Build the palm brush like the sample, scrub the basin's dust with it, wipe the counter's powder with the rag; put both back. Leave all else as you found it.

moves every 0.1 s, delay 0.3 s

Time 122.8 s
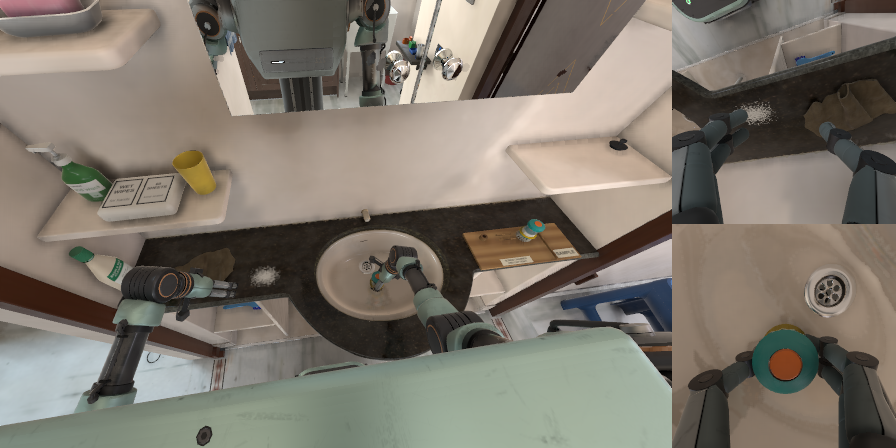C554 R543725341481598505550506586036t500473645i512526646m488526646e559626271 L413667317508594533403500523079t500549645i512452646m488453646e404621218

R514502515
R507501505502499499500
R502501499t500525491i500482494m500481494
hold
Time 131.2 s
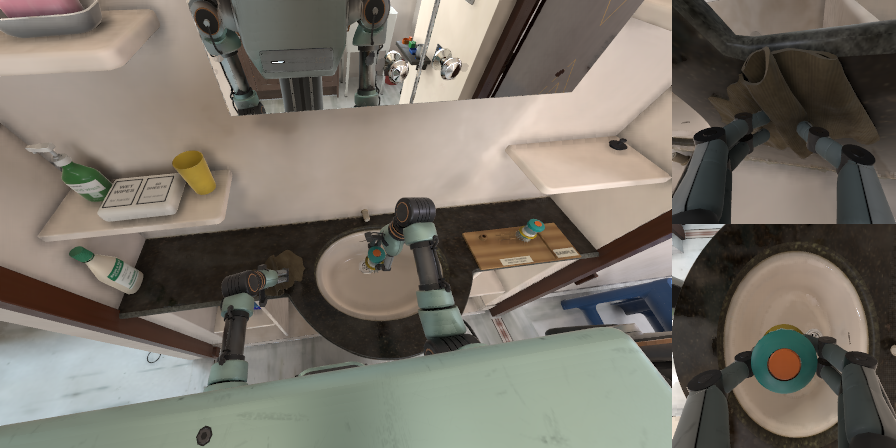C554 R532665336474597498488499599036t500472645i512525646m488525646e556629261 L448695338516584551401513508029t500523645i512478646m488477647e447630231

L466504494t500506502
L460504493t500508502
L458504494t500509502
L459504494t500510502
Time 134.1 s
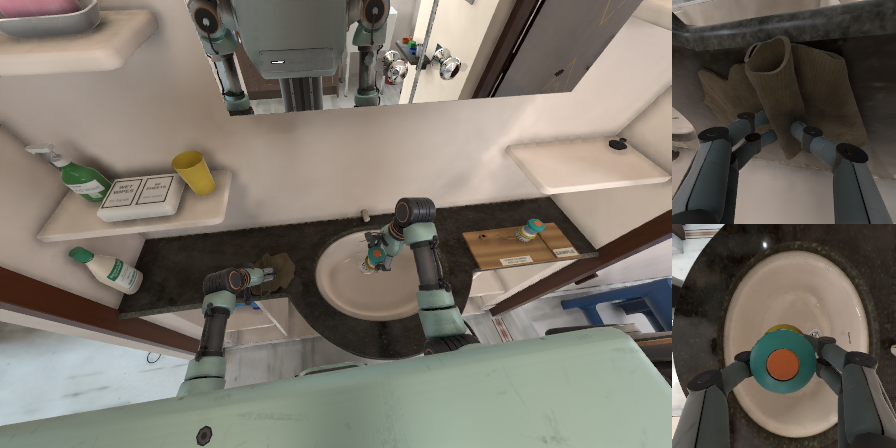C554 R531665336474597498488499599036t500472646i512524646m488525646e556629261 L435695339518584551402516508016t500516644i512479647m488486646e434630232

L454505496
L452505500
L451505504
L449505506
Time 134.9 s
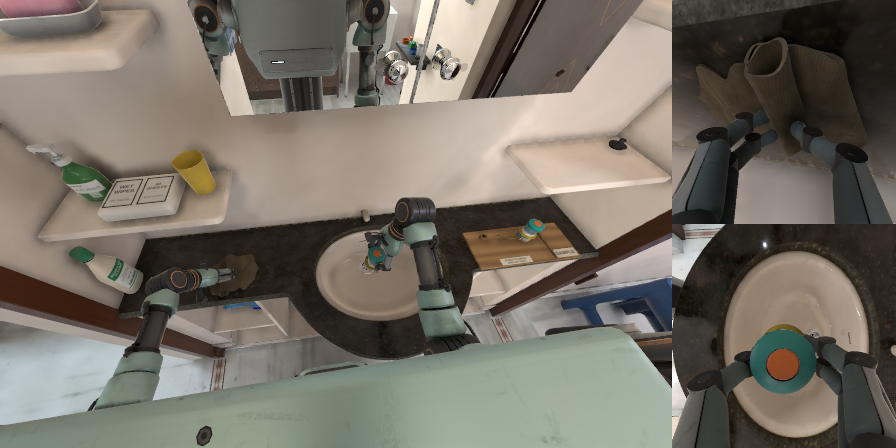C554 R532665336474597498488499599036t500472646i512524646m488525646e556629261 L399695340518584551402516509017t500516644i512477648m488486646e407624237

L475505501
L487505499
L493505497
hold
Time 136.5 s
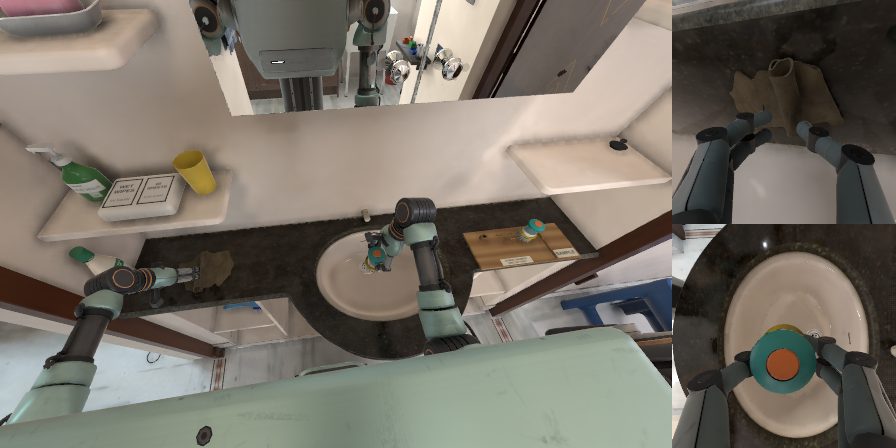C554 R532665336475597498488499599036t500472646i512524646m488525646e557629261 L380680332516586549401513510029t500524645i512478647m488478647e389612228

L551481480494506506500
L547482481494506505500
L543484482494506505500
L531489487495504503500
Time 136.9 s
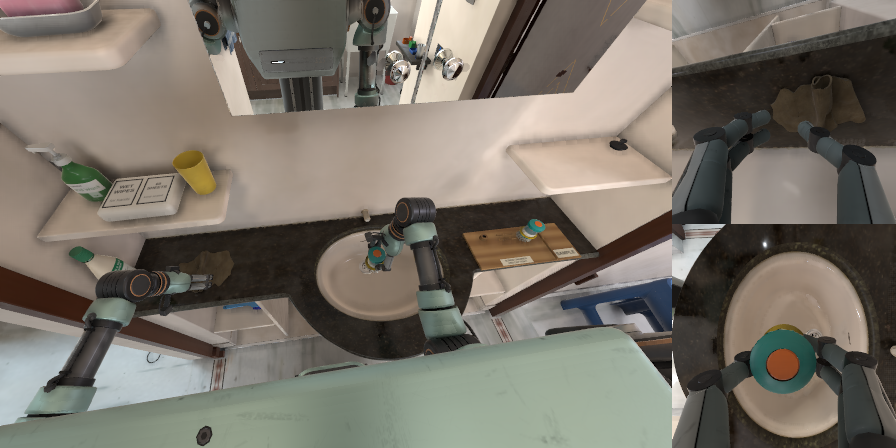C554 R532665336475597498488499599036t500472646i512524646m488525646e556629261 L396673323512590541401505516030t500524645i512477647m488477647e391613220

L519493492497502502500
L509496496
hold
hold
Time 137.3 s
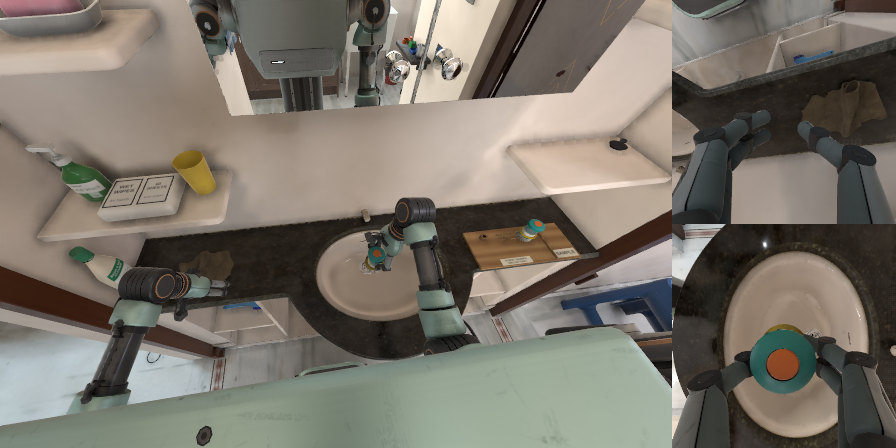C554 R532665336474597498488499599036t500472646i512524646m488525646e556629261 L411667317508594534402501522030t500524645i512477647m488477647e402620218

hold
hold
hold
B500497500
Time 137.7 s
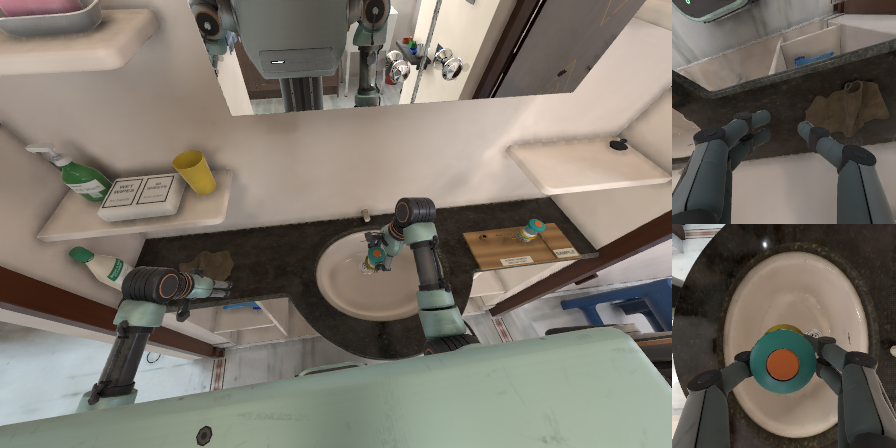C554 R532665336474597498488499599036t500472646i512524646m488525646e556629261 L413667316508594533403500522030t500524645i512477647m488477647e405621218

B500490500
B499479499
B499468499
B499457499
B499448499
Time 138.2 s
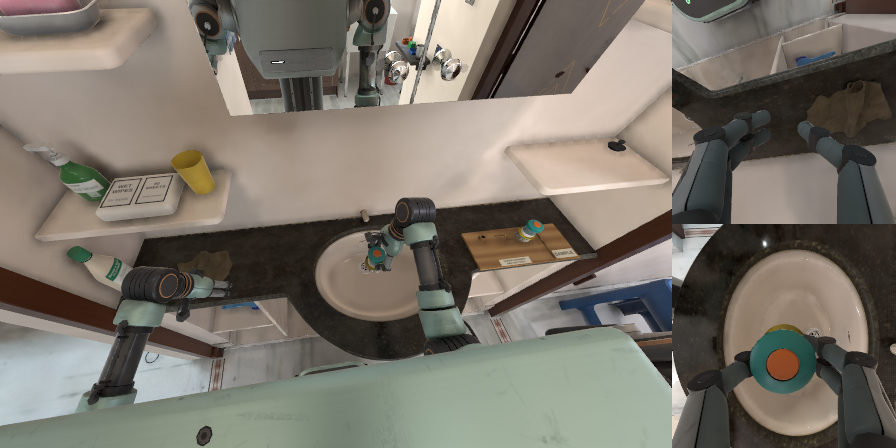C554 R533664336475597498488499599036t500472646i512524646m488525646e557629261 L414667316508594533403501522030t500524645i512477647m488477647e405621218

B498441498
B498437498
B498433498
B498433498
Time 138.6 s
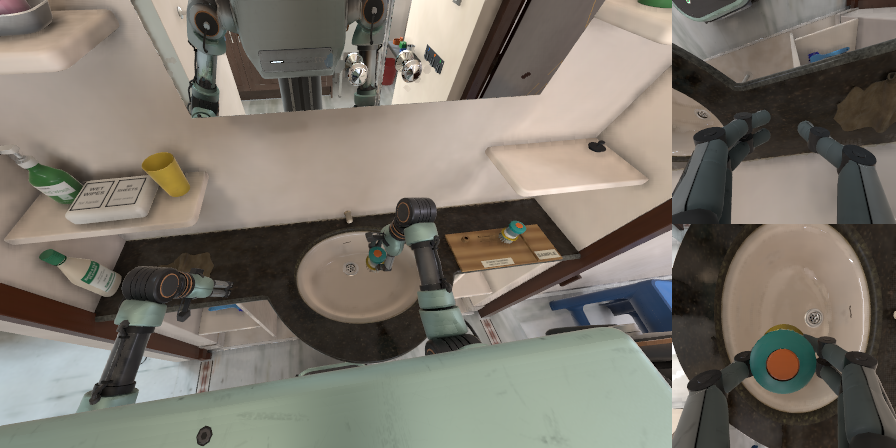C554 R532665336475597498488499599036t500472646i512524646m488525646e557629261 L413667316508594533403500522030t500524645i512477647m488477647e405621218

B498431498
B498434498
B498437498
B499444498
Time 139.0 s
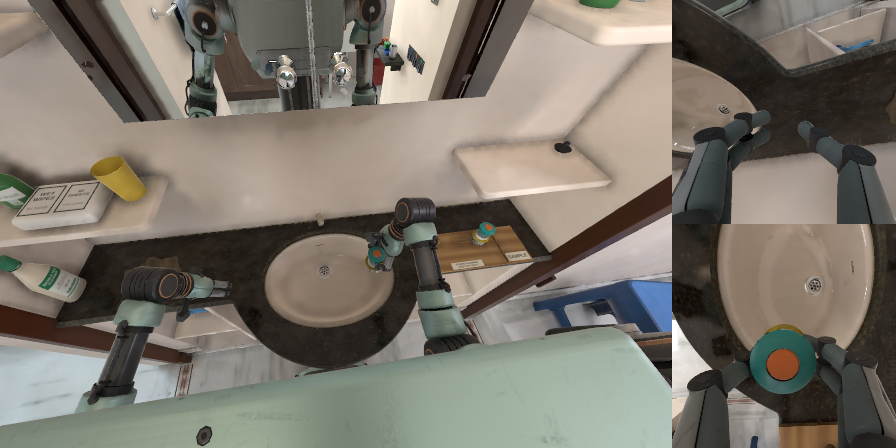C554 R532665336474597498488499599036t500472646i512524646m488525646e556629261 L413667316508594533403500522030t500524645i512477647m488477647e404621218

B499450499
B499458499
B499469499
B499480499
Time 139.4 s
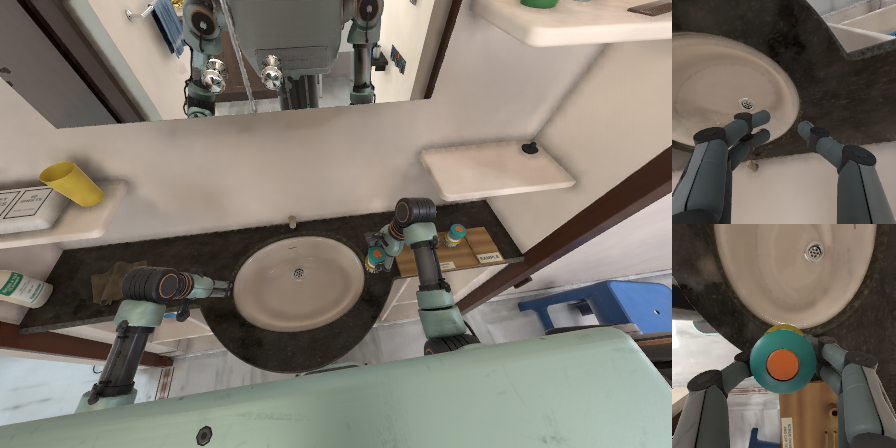C554 R531665336474597498488499599036t500472646i512524646m488525646e552629260 L412667316507594533402500522030t500524645i512477647m488477647e401621217

B500490500
hold
B500500500
B500499500
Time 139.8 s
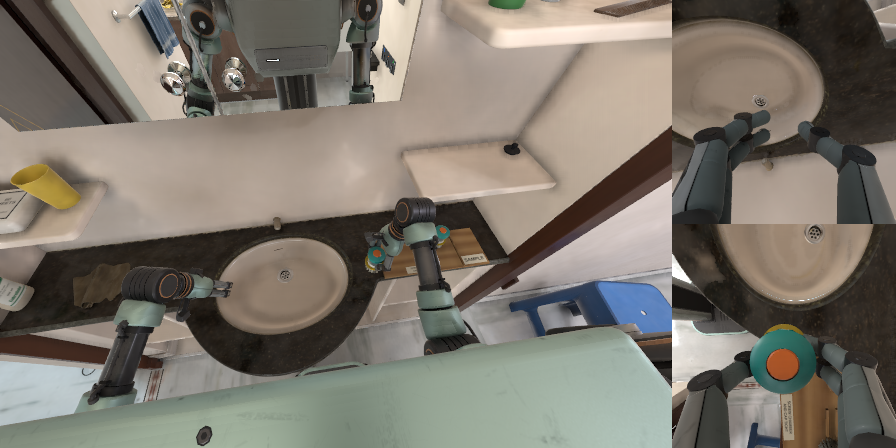C554 R531665336474597498488499599036t500472646i512524646m488525646e554629261 L412667316507594533402500522030t500524645i512477647m488477647e402621217

B500497500
B500496500
B500495500
B500494500
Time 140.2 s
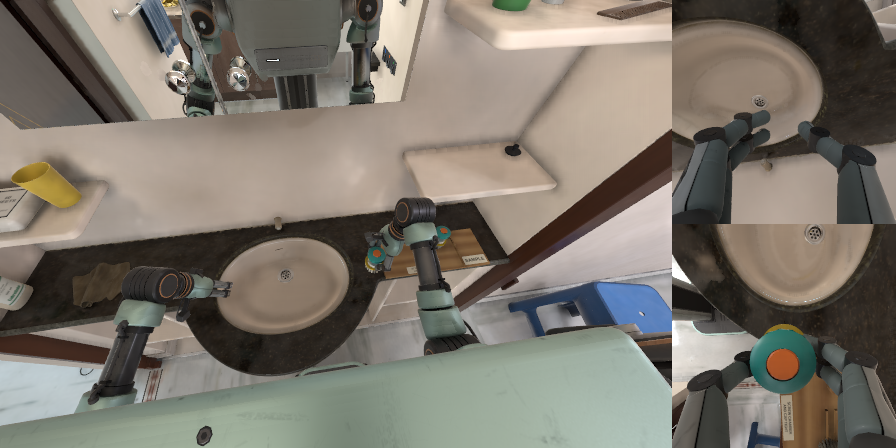C554 R532665336475597498488499599036t500472646i512524646m488525646e557629261 L413667316508594533403500522030t500524645i512477647m488477647e405621218

B500494500
B499494499
B499493499
B500492500
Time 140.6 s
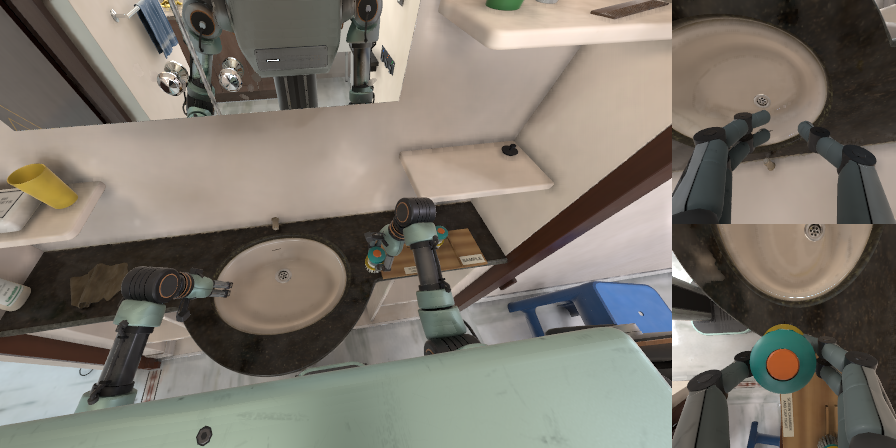C554 R532665336474597498488499599036t500472646i512524646m488525646e556629261 L413667316508594533403500522030t500524645i512477647m488477647e404621218

B500492500
B500491500
B500491500
B500490500
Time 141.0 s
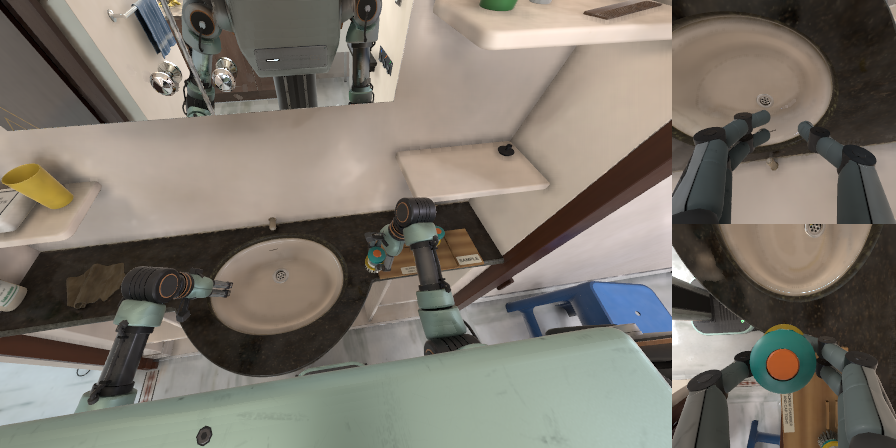C554 R532665336475597498488499599036t500472646i512524646m488525646e556629261 L413667316508594533403500522030t500524645i512477647m488477647e404621218

B499490499
B499490499
B500489500
B500489500
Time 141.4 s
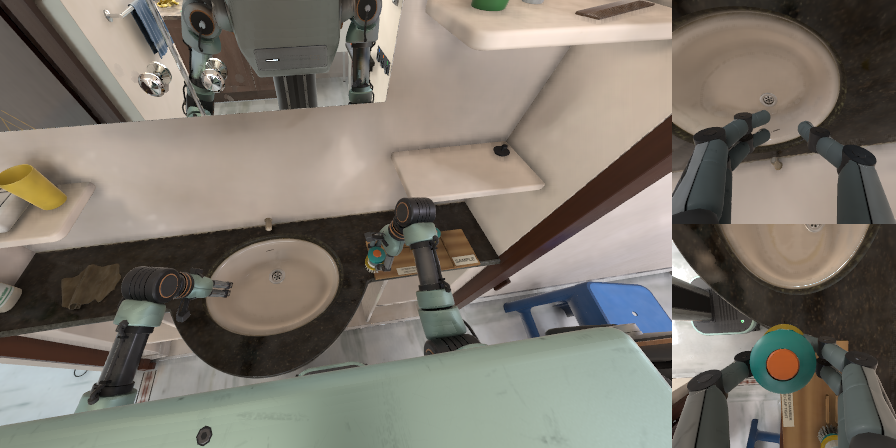C554 R532665336475597498488499599036t500472646i512524646m488525646e556629261 L413667316508594533403500522030t500524645i512477647m488477647e405621217

B500489500
B500489499
B500489500
B500489500
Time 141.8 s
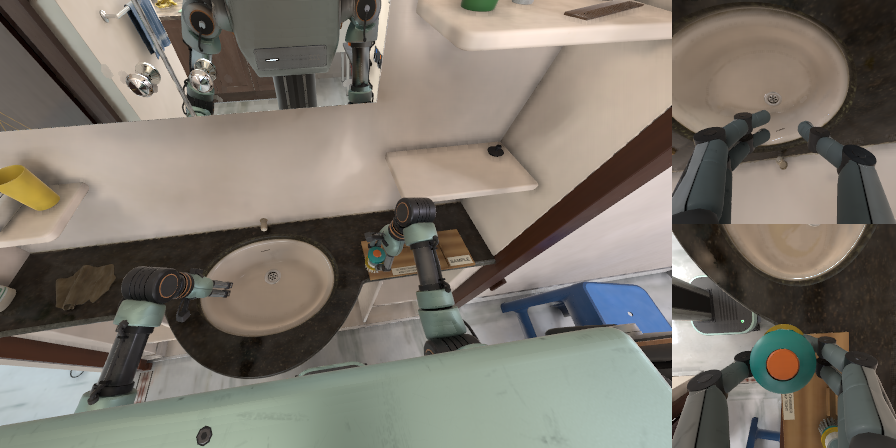C554 R532665336475597498488499599036t500472646i512524646m488525646e556629261 L413667316508594533403500522030t500524645i512477647m488477647e404621218

B499489500
B499489499
B500489499
B500489500
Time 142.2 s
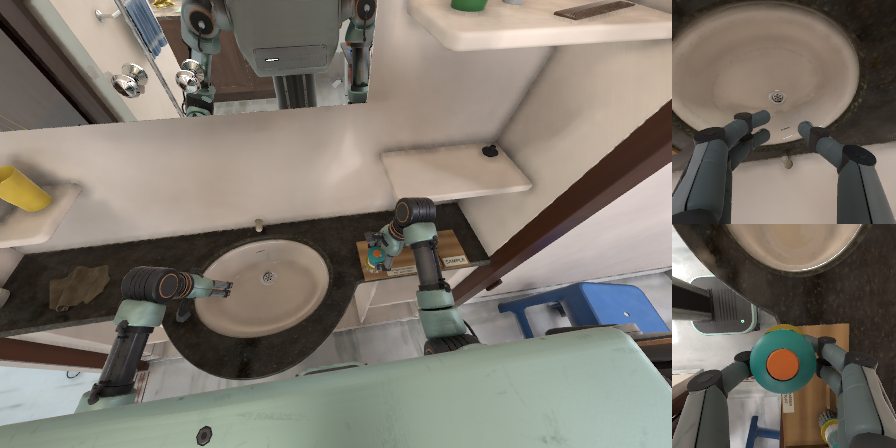C554 R532665336474597498488499599036t500472646i512524646m488525646e556629261 L413667316508594533402500522030t500524645i512477647m488477647e404621218

B500490500
B500490500
B500491500
B499491500
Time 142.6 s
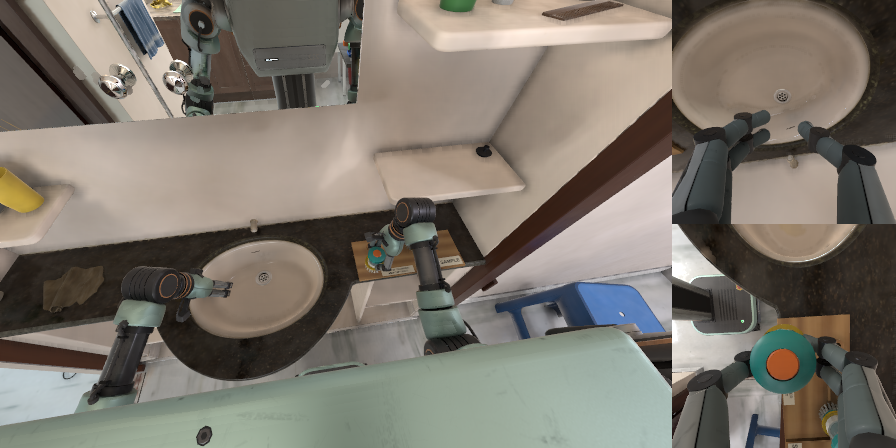C554 R532665336474597498488499599036t500472646i512524646m488525646e556629261 L413667316508594533403500522030t500524645i512477647m488477647e404621218

B499492499
B500492499
B500493500
B500494500
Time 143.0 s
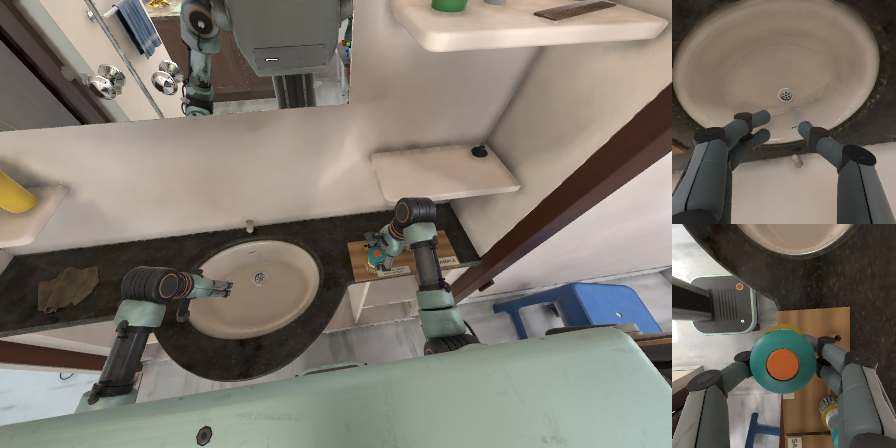C554 R532665336474597498488499599036t500472646i512524646m488525646e556629261 L413667316508594533402500522030t500524645i512477647m488477647e404621218

B500494500
B500495500
B500496500
B500497500
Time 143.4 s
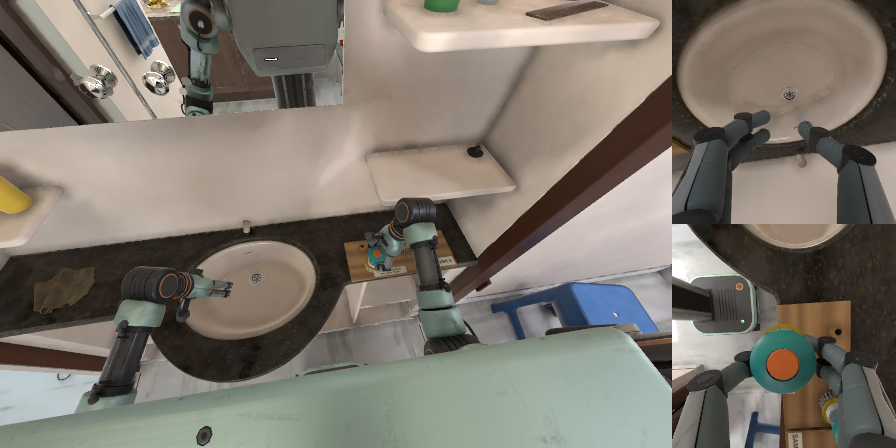C554 R532665336474597498488499599036t500472646i512524646m488525646e556629261 L413667316508594533403500522030t500524645i512477647m488477647e404621218

B500497500
hold
hold
hold
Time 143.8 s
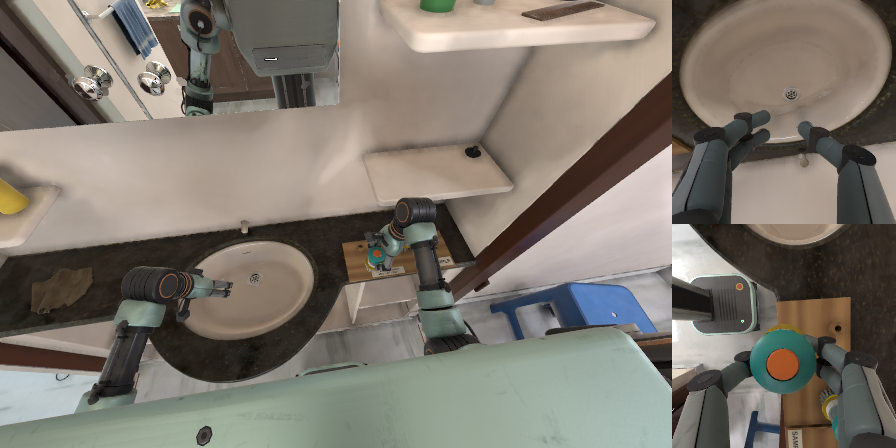C554 R532665336474597498488499599036t500472646i512524646m488525646e556629261 L413667316508594533403500522030t500524645i512477647m488477647e404621218

hold
R505499501500504499500
R512500503499509499500
R524501506499516498500
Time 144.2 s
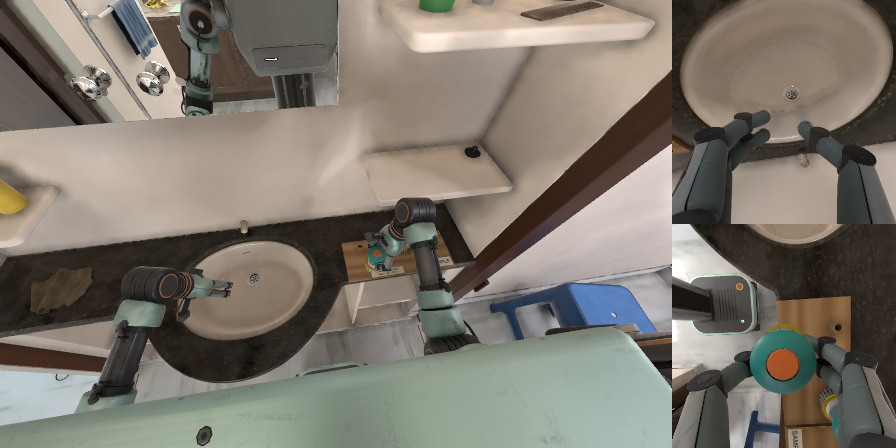C554 R532665336474597498488499599036t500472646i512524646m488525646e556629261 L413667316508594533403500522030t500524645i512477647m488477647e404621218

R534502509498524497500
R546503513498533496500
R553504516498539495500
R559505517499543496500
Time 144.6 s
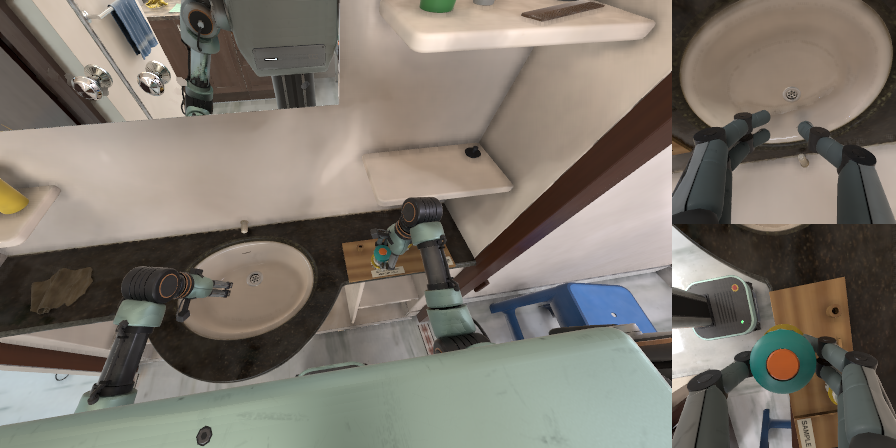C554 R541665338478597501510501599036t500472646i512524646m488525646e565628261 L413667316508594533403500522030t500524645i512477647m488477647e405621218

R558505517500544497500
R558504517501544498500
R559504517502545499500
R558504517504544500500
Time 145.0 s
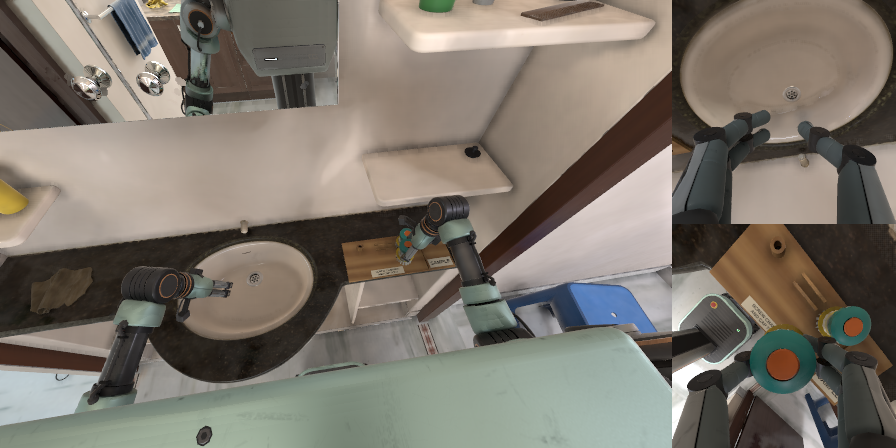C554 R564668345486599510564501577036t500472646i512524646m488525646e584623262 L413667316508594533403500522030t500524645i512477647m488477647e404621218

R558505517504544500500
R550508514504538501500
R539512512504530501500
R522519506503518501500
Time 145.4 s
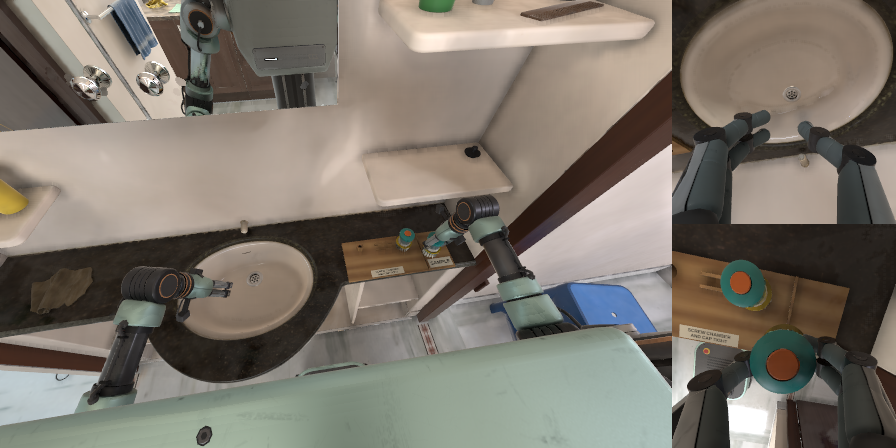C554 R586670352495598518596499529036t500472646i512524646m488525646e597617262 L413667316508594533403500522030t500524645i512477647m488477647e404621218

R507524502
R499522499
R499517499
R499513499
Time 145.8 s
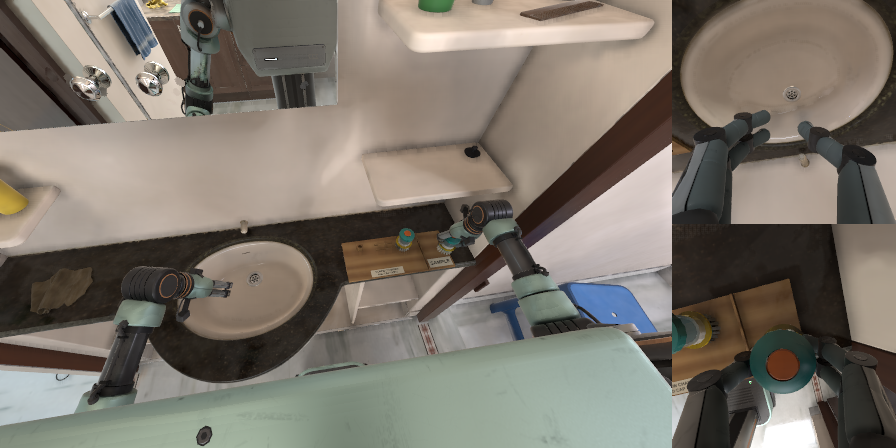C554 R600678357501597523600501493036t500472646i512524646m488525646e600615264 L413667316508594533403500522030t500524645i512477647m488477647e404621218

R500510499
hold
Ri500483495
hold
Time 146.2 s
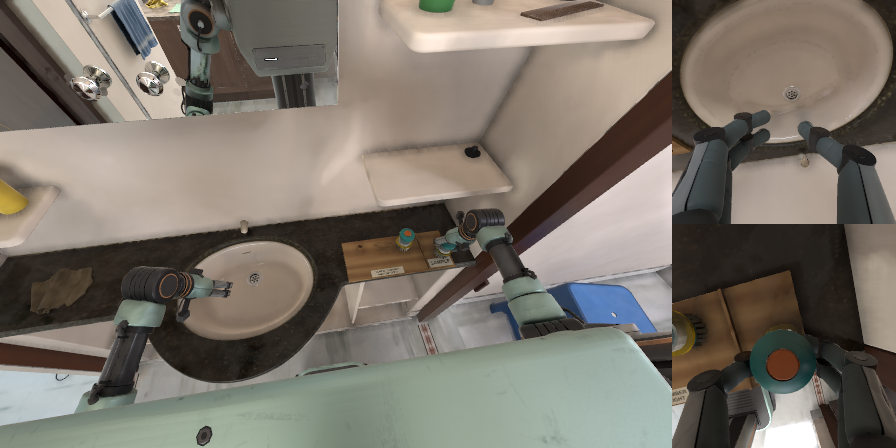C554 R600685357501597523600501493036t500472646i512524646m488525646e598616264 L413667316508594533403500522030t500524645i512477647m488477647e404621218

hold
R500502499t500513497i500491498m500489497 Lt500508500i500492500m500491500
Rt500499500i500499500m500499500 Lt500517500i500483500m500483500
Rt500498500i500501500m500501500 Lt500517500i500483500m500483500
Rt500498500i500503500m500502500 Li500488500
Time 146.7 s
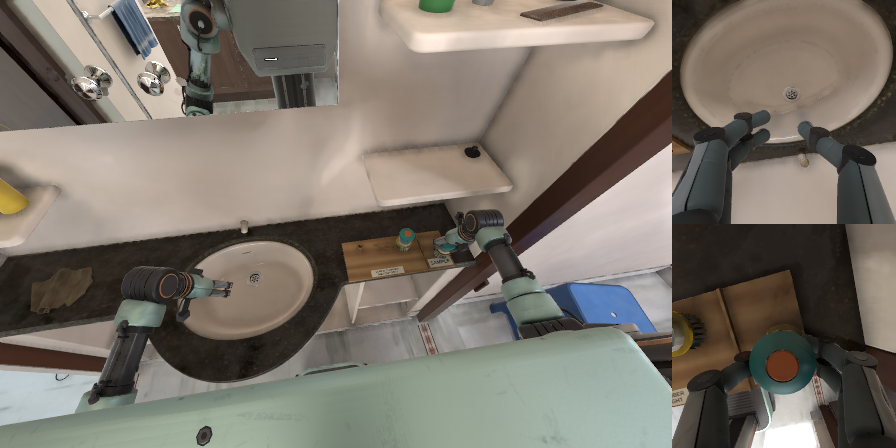C554 R601685357501597524600500493036t500471646i512524646m488525646e598616264 L413667316508594533403500522031t500524645i512477647m488477647e404621218

Rt500497500i500504500m500504500
Rt500493500i500509501m500509501
Rt500487500i500514501m500518501
Rt500491499
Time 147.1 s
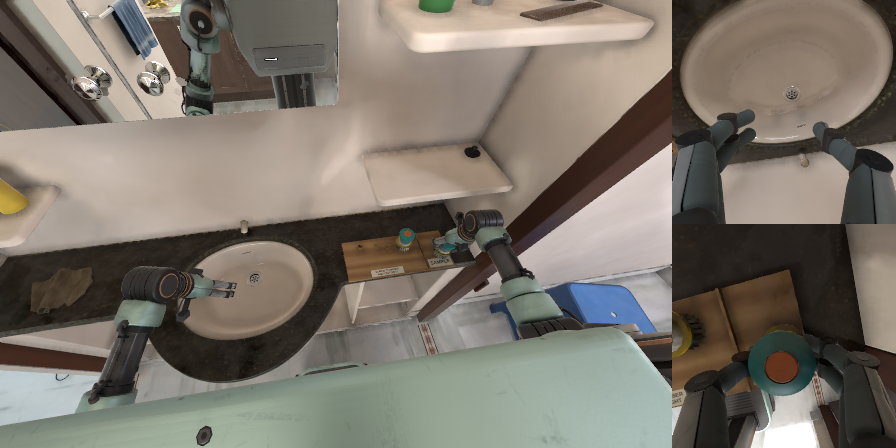C554 R601685357501597523600500493041t500468646i512526646m488526646e597616265 L413667316508594533403500522065t500542645i512460647m488460647e404621218

Rt500495500i500508500m500508500
Rt500499500m500501500
hold
hold
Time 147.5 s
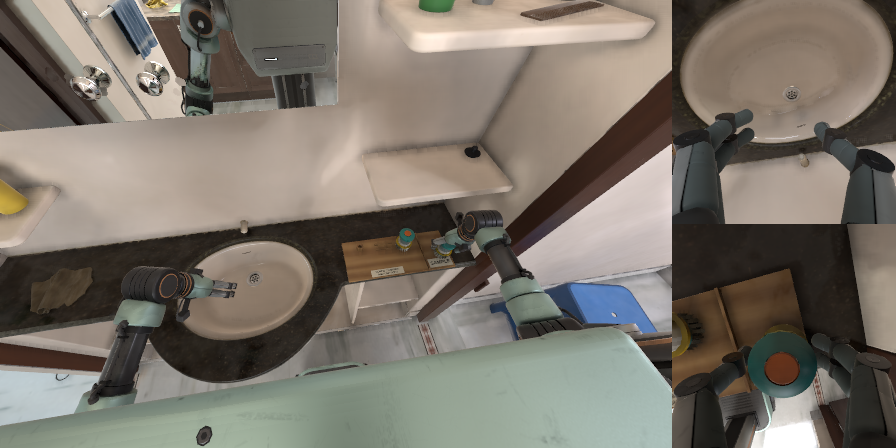C554 R600686357501597523600500493067t500457645i512540647m488543647e597617264 L413667316508594533403500522067t500543645i512458647m488459647e404621218

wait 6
R500495499
R500490499
R500483499
R500477498
R500472498
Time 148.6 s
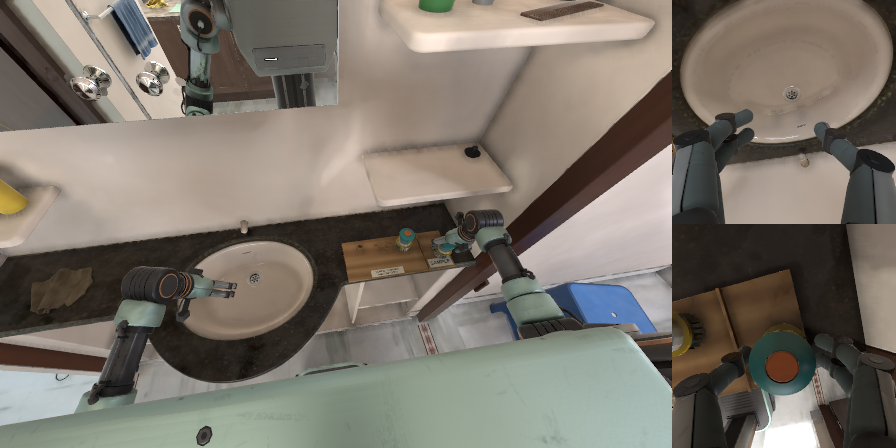C554 R600684357501597523600500493068t500457646i512542647m488542647e598616264 L413667316508594533403500522067t500543645i512458647m488459647e404621218

R499472496
R499473491
R499474483
R492478476
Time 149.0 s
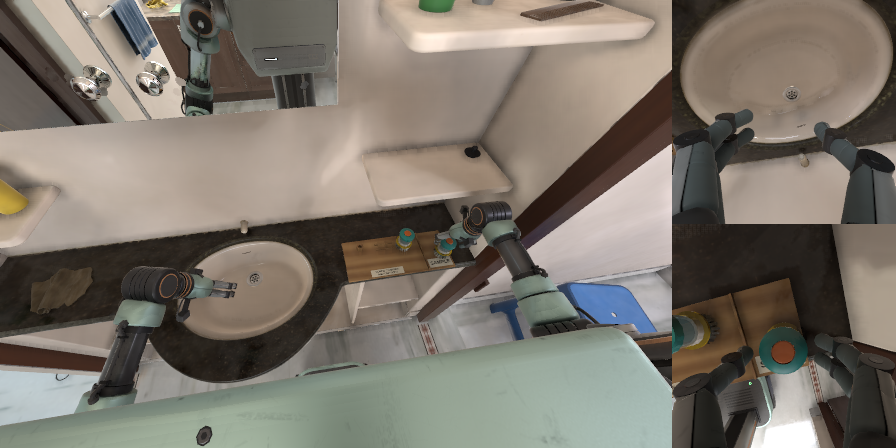C554 R600675356501597523600500493068t500457646i512542647m488542647e601614263 L413667316508594533403500522067t500543645i512458647m488459647e404621218

R481485472
R472491471
R468494471
R465496470
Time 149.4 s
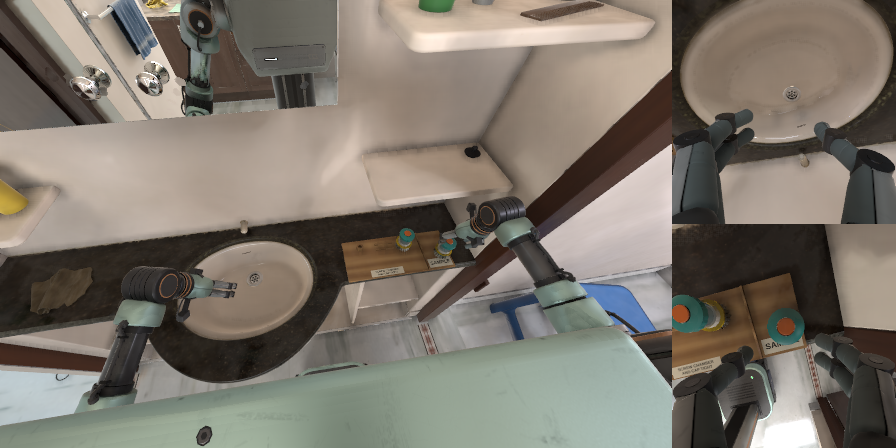C554 R598665349501597523600500493068t500457646i512542647m488542647e610609258 L413667316508594533403500522067t500543645i512458647m488459647e404621218

R466496470
R467496471
R468496472
R473497476
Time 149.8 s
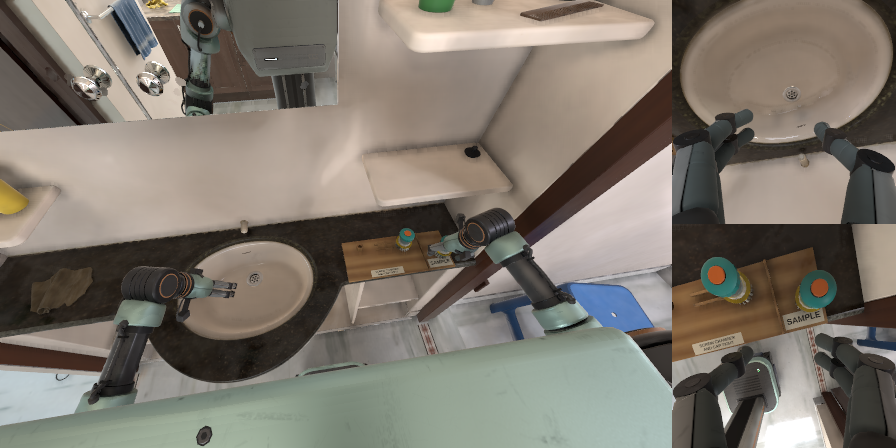C554 R584663337501597524600500493068t500457646i512542647m488542647e609610249 L413667316508594533403500522067t500543645i512458647m488459647e404621218

R481498483
R489498491
R496499496500500500500
hold
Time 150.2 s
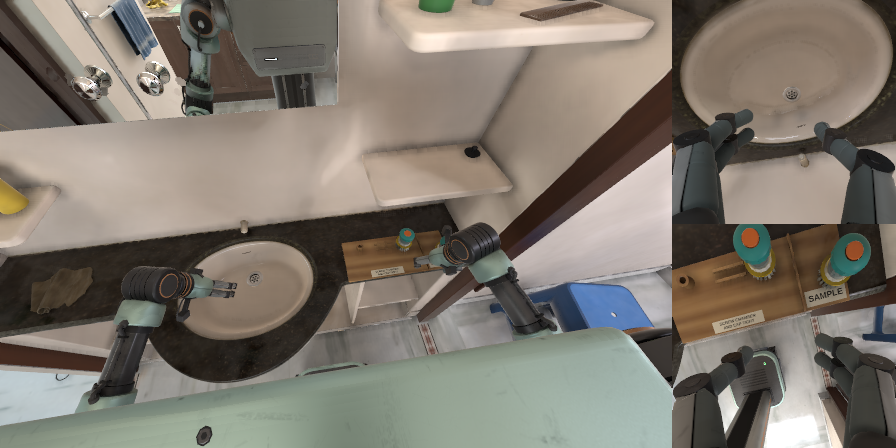C554 R572662327501597524600500493068t500457646i512542647m488542647e601617241 L413667316508594533403500522067t500543645i512458647m488459647e404621218

hold
hold
hold
hold
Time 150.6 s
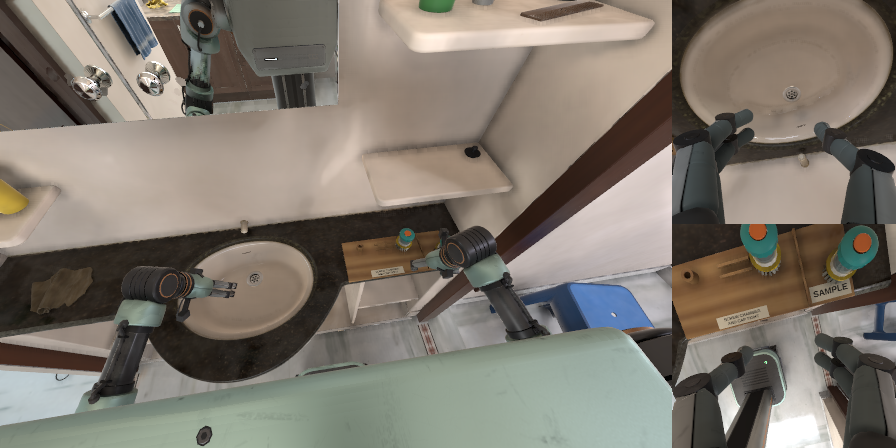C554 R570662325501597523600500493068t500457646i512542647m488542647e597619239 L413667316508594533403500522067t500543645i512458647m488459647e404621218

hold
R499499499
L499500499
hold
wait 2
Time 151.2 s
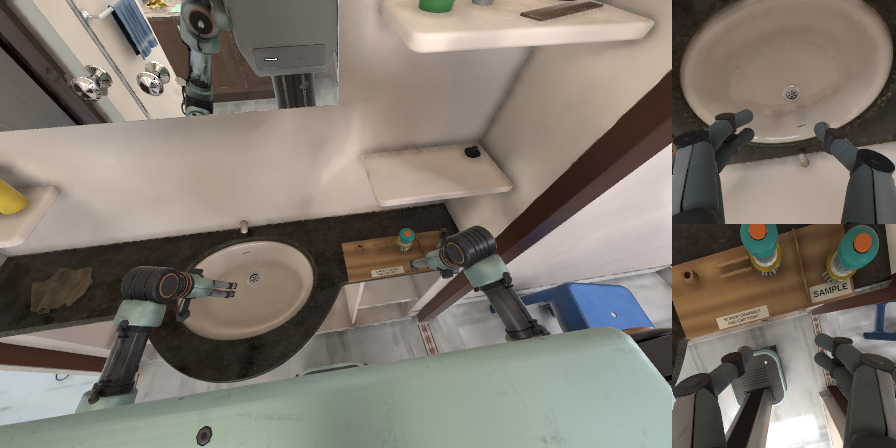C554 R569662325501597523600500493068t500457646i512542647m488542647e597619239 L413667316508594533402500522067t500543645i512458647m488459647e404621218

hold
hold
hold
hold
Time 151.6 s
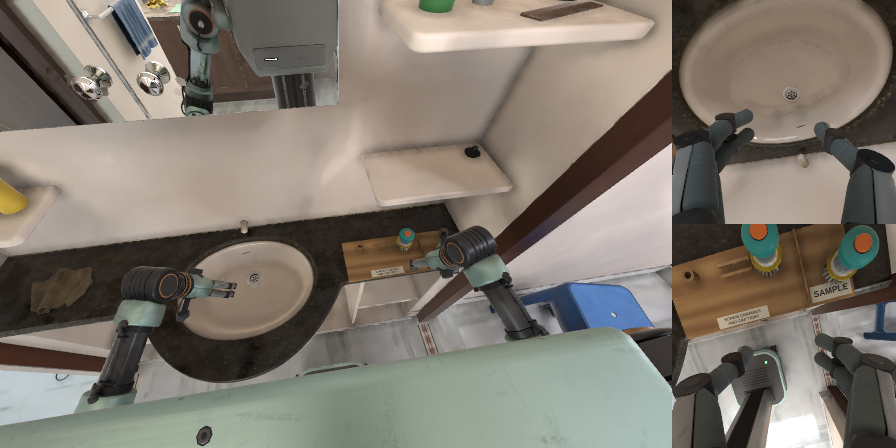C554 R569662325501597523600500493068t500457646i512542647m488542647e597619239 L412667316508594533403500522067t500543645i512458647m488459647e404621218

hold
hold
hold
hold
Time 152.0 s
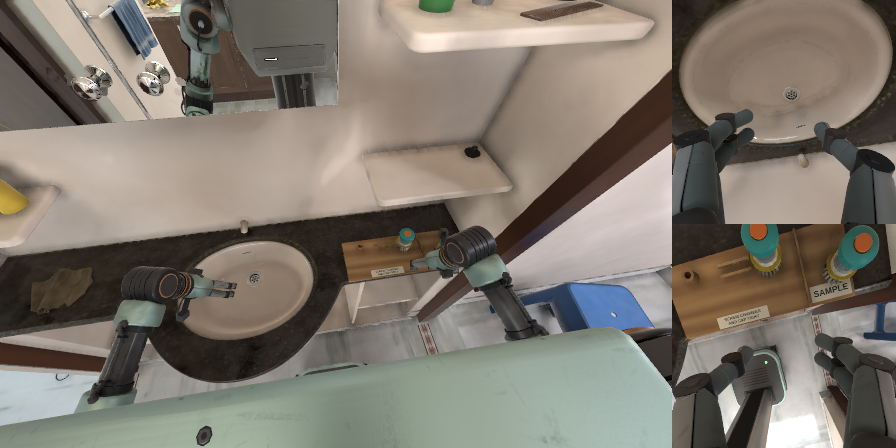C554 R569662325501597523600500493068t500457646i512542647m488542647e597619239 L412667316508594533403500522067t500543645i512458647m488459647e404621218

done
